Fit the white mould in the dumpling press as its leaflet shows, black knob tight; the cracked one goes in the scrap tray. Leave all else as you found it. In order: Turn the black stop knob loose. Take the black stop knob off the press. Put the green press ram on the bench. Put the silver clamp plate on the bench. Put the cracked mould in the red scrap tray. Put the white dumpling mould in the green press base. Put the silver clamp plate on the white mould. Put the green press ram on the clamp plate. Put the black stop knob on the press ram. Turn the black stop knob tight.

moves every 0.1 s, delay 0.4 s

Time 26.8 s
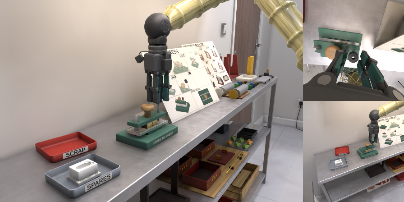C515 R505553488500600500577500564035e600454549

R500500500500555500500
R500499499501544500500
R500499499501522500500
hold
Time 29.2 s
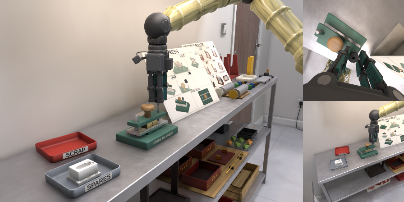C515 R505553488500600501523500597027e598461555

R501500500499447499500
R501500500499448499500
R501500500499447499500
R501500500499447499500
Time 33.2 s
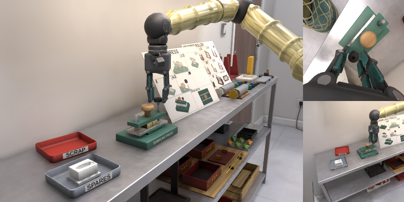C515 R505553488500600500405500530035e593480568

R500499499500555500500
R500499500500555500500
R500499500501555500500
R500499499501555500500
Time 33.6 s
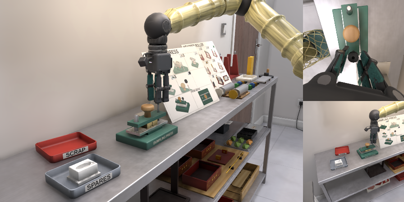C515 R505553488500600500456500590035e596472563

R500499499500555500500
R500500500500555500500
R500500500501554500500
R500499499501555500500
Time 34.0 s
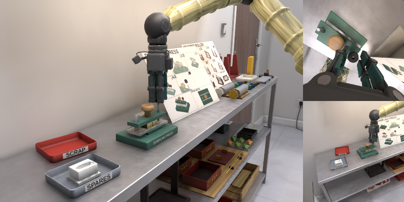C515 R505553488500600500537500593035e598462556

R501499499501555500500
R501499500500555500500
R500499500500555500500
R500499500500551500500
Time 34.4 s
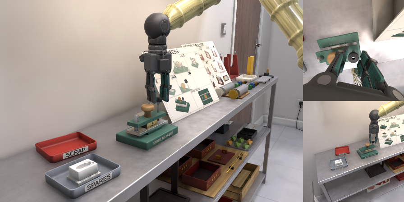C515 R505553488500600500594500535035e601450544

R499499499501532500500
hold
R500501501
R501501501500499500465
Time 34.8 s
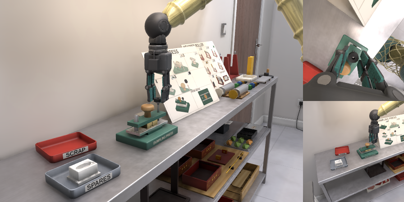C515 R505553488500600500589500455035e603438528

hold
R500499499500500500500
hold
R500500500500496500500
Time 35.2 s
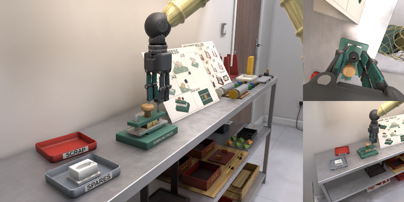C515 R505553488500600500579500439035e603435521

R500500500500477500500
R500500500500456500500
R500500500499446500500
R500500500499445500500
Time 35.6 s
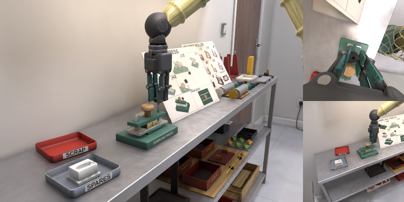C515 R505553488500600500579500439025e603435521

R500500500499445500500
R500500500499445500500
R500500500499445500500
R500500500499445500500
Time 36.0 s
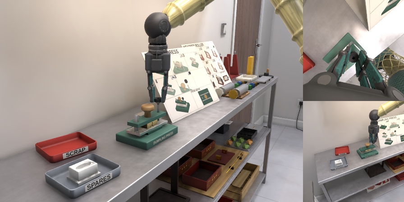C515 R505553488500600501600500500024e602442534

R500500500499445500500
R500500500499445499500
R500500500499445499500
R500500500499445500500
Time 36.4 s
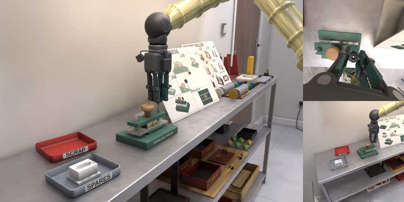C515 R505553488500600501568500574024e600454549

R501500500499445500500
R501500500499446500500
R500500500499446500500
R500500500499447500500
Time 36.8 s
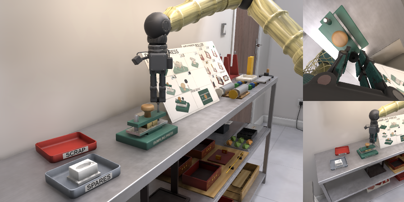C515 R505553487500600500490500600024e597466559

R500500500499447500500
R500500500499448500500
R500500500499448500500
R500500500500448500500
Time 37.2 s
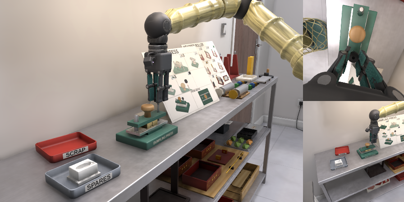C515 R505553487500600500420499561024e595475565

R500500500500448500500
R500500500500447500500
R500500500500448500500
R500500500500447500500
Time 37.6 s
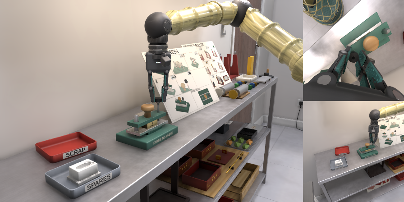C515 R505553487500600500401500486024e593483570

R500500500500447500500
R500500500500448500500e495517505
R500500500500448500500
R500500500500448500500
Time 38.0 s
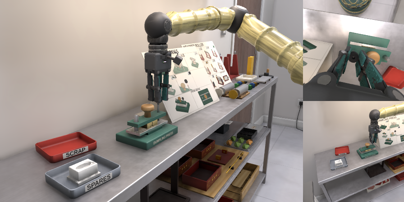C515 R505553487500600500441500420024e591490572

R500500500500455500500
R500500500500476500500
R500500500500493500500
hold
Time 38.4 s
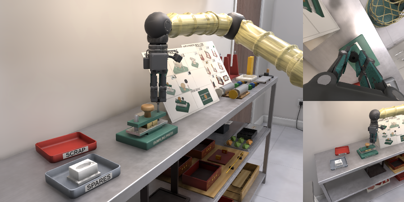C515 R505552488500600500506500400024e589497574

hold
R500500500500501500510
hold
hold
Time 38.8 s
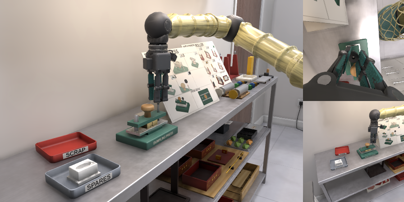C515 R505552488500600500546500411024e588499575

hold
R500500499500508500500
R500500499500528500500
R500499499500545500500
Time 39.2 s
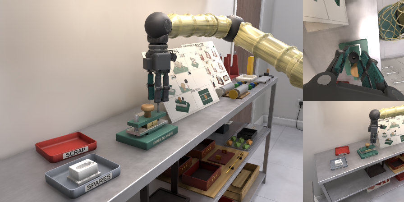C515 R505553488500600500545500411035e588499575

R500499499500552500500
R500499499500553500500
R501500500500553499500e503489496
R500500500500552500500
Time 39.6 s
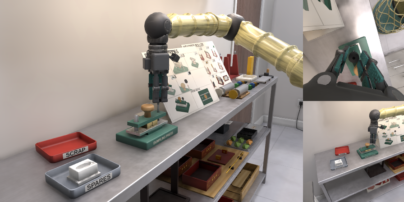C515 R505553488500600500519500402035e588498575

R500500499500552500500
R500499499500552500500
R500499499501552500500
R500499500501552500500
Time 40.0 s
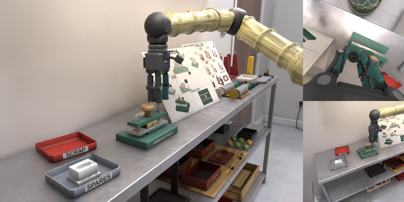C515 R505553488500600500443500418035e590492573

R500499500500553500500
R500500500500552500500
R500500499500552500500e504485493
R500499499500552500500
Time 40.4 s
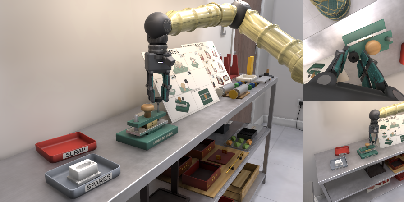C515 R505553488500600500401500483035e592485570

R500499500500553500500
R501499500501554500500
R500499499501554500500
R500500499500555500500
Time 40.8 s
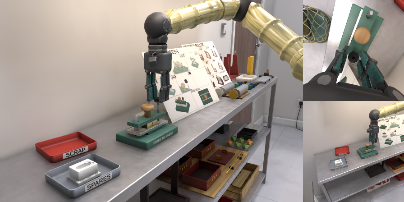C515 R505553488500600500419500559035e594478567

R500500500500555500500
R500499500500555500500
R500499499501555500500
R500499499501554500500
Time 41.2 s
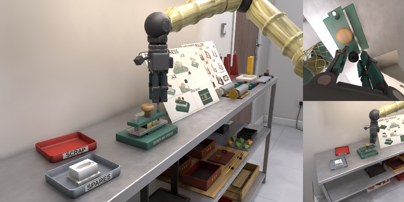C515 R505553487500600500488500599035e597469561

R500499500500555500500
R500499500500555500500
R500500500501555500500
R500499499501555499500
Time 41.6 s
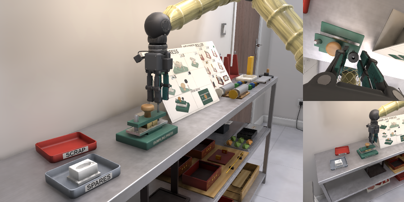C515 R505553488500600500565500576035e599458553

R501499499500554500500
R500499500500554500500
R500499500501540500500
R500499499501518500500
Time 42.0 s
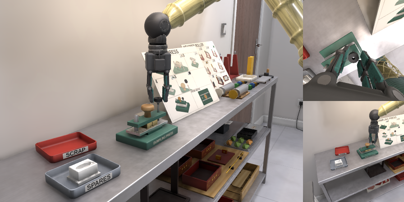C515 R505553488500600500600500502035e602446540

R500500500
R500501501500500500465
hold
hold
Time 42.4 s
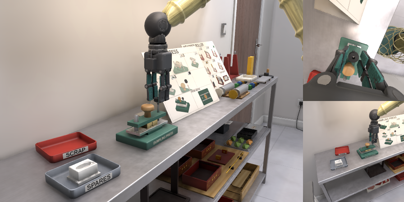C515 R505552487500600500580500440035e603436524

hold
R500499500500499500500
R500499499500486500500
R500500499500466500500
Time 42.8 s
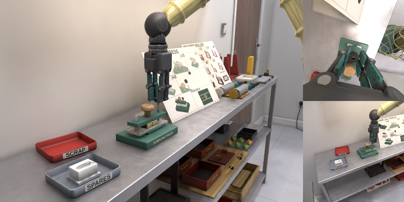C515 R505553488500600500579500439027e603436523

R500500499499453500500
R500500499499449500500
R500500499499449500500
R500500499499449500500
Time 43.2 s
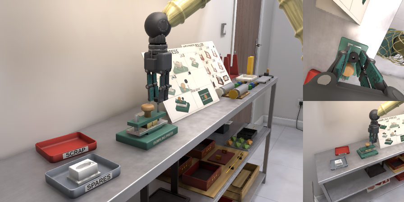C515 R505553488500600501588500452027e603437525

R501500499499449500500
R501500499499449500500
R501500499499449499500
R501500500499448499500
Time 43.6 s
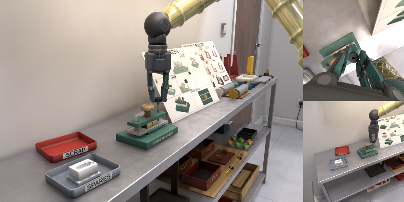C515 R505553488500600501597500525027e601447540

R501500500499448499500
R501500500499449500500
R501500500499449500500
R501500500499449499500
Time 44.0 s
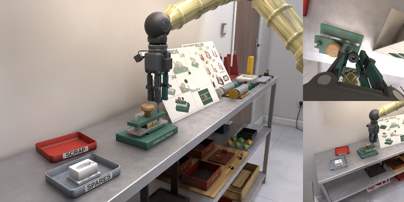C515 R505552488500600501552499585027e599458552

R501500500499449499500
R501500500499449500500
R501500501499450500500
R501500501499450499500
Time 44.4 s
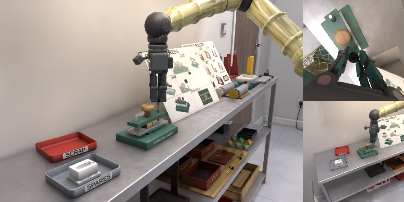C515 R505552487500600500477499597027e597468561

R500500501500449499500
R500500501500449499500
R500499501500449499500
R500499501500449500500
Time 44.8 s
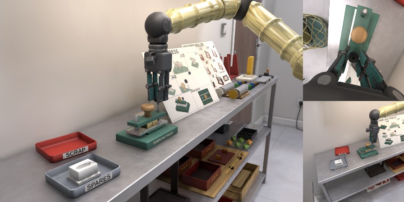C515 R505552487499600500422499562027e595477566

R500498500500449500500
R500498500500450500500
R500499500500463500500
R500499500500483500500
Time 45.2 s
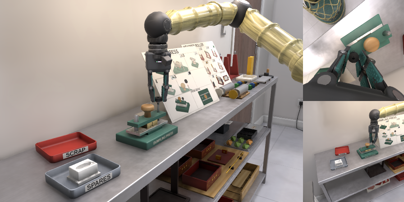C515 R505552487500600500402500480027e592484570

hold
hold
R500491500
R500483500500501500500
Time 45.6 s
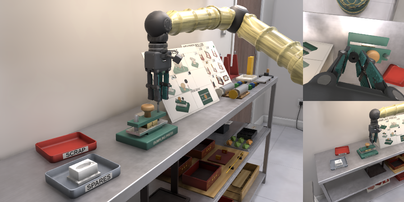C515 R505552488500600500431500427027e591490572

R503483500500506500500
R506489501500512500500e506496501
R509497502500519500500e509498503
R512504503500525500500
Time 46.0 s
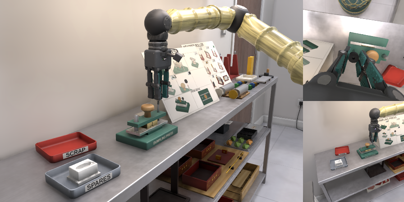C515 R505550488500600500432500426027e591490572

R514507503500527499500
R514507503500528499500
R514508504500528500500
R514508504501528500500
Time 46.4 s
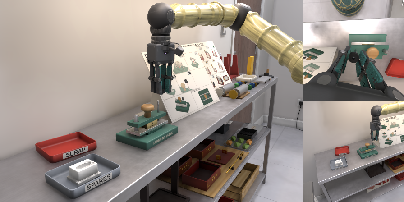C515 R508546489500600500417500444027e594487572

R514508504500528500500
R514508503500528500500
R514508503500528500500
R514509503500528499500
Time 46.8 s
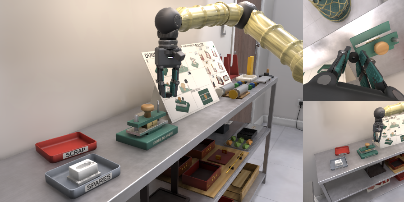C515 R514549490500600500402500483027e600486574

R513511504500528499500
R513513504500528500500e511502505
R514514504501528500500e510502505
R514516503501528500500
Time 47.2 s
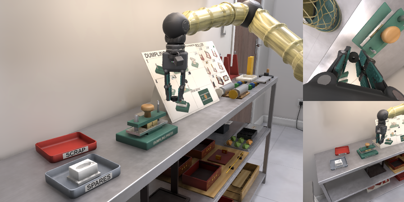C515 R520553492500600500403500525027e605484576

R514518502500527500500
R513520503500526500500
R511527503500521500500
R508533502500515499500
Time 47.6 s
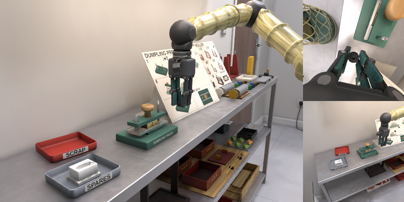C515 R526559494500600500423500563027e610484578

R504530501500508500500
R501523500
R501516499500500500500
R500510499
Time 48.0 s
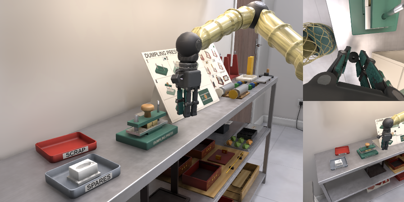C515 R532570496500600500449500586027e613485579

R500504500
R500501500
hold
hold
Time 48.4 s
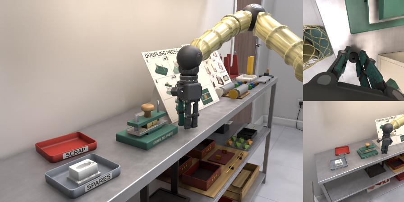C515 R532580496500600500453500588027e611488580

R500500499500500500515
hold
hold
R500500500
hold
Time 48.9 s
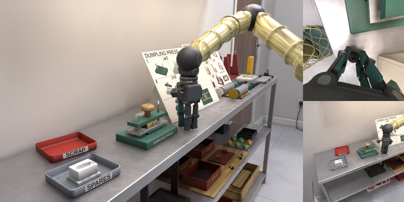C515 R532580496500600500453500588027e611488580

hold
hold
R500491499
R499482499500501501500
R497474497500503503500
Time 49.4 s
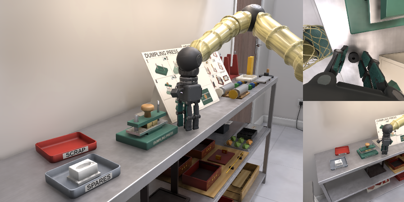C515 R532581496500600500453500588042e611488580

R494471494501506505500e507490497
R489474489501511509500
R485481485501515514500
R483483483502518517500
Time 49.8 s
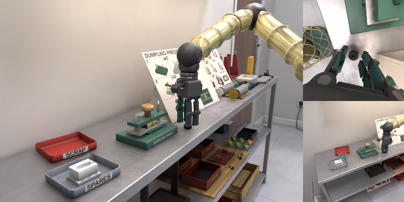C515 R532575496499600500454500589042e612487580

R482483483502519517500
R482483483502519517500
R482483483502519517500
R483484484501518517500
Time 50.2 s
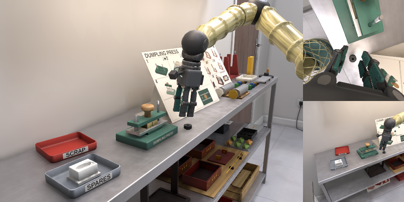C515 R527565491483598503472492596042e614481577

R483485484501518517500
R483487484502518517500e481475471
R483489484502518517518
R484492484502518517500
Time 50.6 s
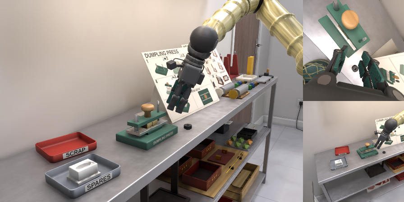C515 R519558483461591513503487599042e611469568

R484493484502518517500
R485494485502517515500
R487496487501515513500
R491498491501510510500
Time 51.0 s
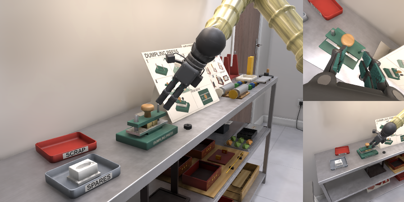C515 R512552476445578528533490594056e603458555

R494499495501506507500
R497499498
R499500499500501501500
hold
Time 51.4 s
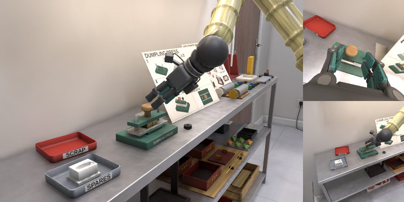C515 R506550470438565543556498583060e591450537

hold
R495505504500500500495
R490512508
R487516510500499499500
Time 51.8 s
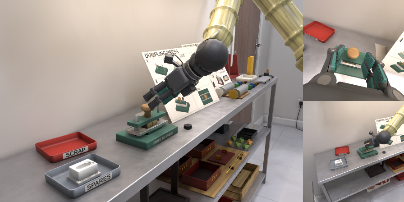C515 R505550469437562546559501581060e588449532

R487516510
R489513508
R491510506
R495506503
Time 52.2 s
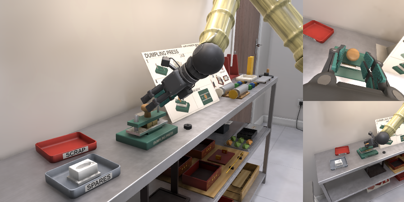C515 R502554472437562546559500581055e586450533

hold
hold
R501500499500500500460
R500500500500500500460
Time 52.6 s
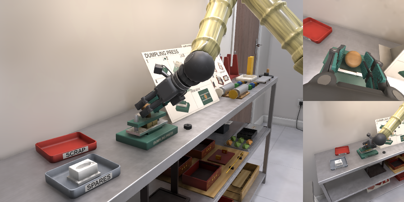C515 R497559475437563546558500581055e582454535

R500500500500500500460
R500499500500500500460
hold
hold
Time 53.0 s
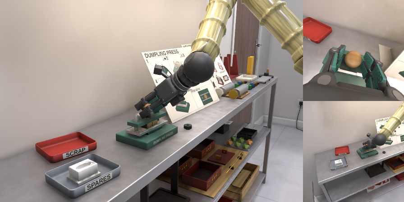C515 R497559475437563545558500581050e582455535

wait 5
R500499499
hold
hold
hold
R501489499
R501478499
R501467499
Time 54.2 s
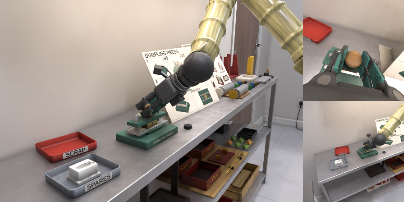C515 R497559475437563545558500581041e582455535

R500460499
R499459501
R498465504
R493481511
